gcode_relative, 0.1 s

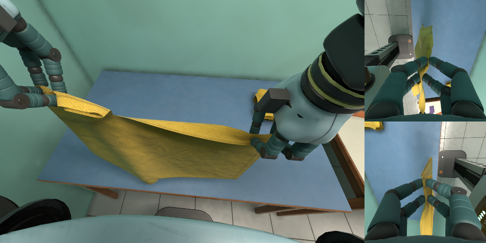R 267 -128 445, 14 0 -99, -99 -1 -14, 0, tips 19 -9 128, 19 8 128, -19 11 129, -19 -6 129. L 265 220 529, 13 0 -99, 99 0 13, 0, tips 19 13 130, 19 -3 131, -19 -16 129, -19 0 130. Base. Head 6 56. Camera 123 7 687, 55 5 -83, 10 -100 0

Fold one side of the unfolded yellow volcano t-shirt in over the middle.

T1 G91 G1 X0.0 Y0.0 Z0.0 A0.0 B0.0 C0.0 S0.0
T2 G91 G1 X0.0 Y0.0 Z0.0 A0.0 B0.0 C0.0 S0.0
